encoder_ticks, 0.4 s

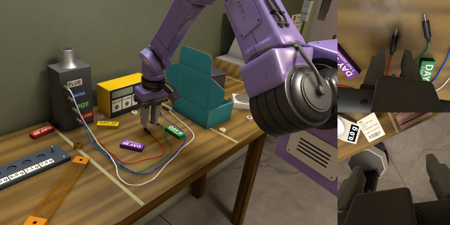R joints 144 55 51 76 67 132 146, 510 -418 344, 0 0 -100, 0 -100 0, 94. L joints 138 -4 -4 104 21 -34 3, 517 258 48, 9 0 -100, 9 -100 1, 26. Torso joints 741. Base. Camera -190 642 510, 74 -48 -47, -51 -86 7
3688,2677,2630,2917,2808,3553,3707,94,3621,2005,1998,3232,2283,1657,2087,26,741,0,0,2048

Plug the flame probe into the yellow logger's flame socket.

3688,2678,2630,2919,2808,3553,3707,94,3563,2003,1997,3205,2275,1691,2080,26,741,0,0,2048
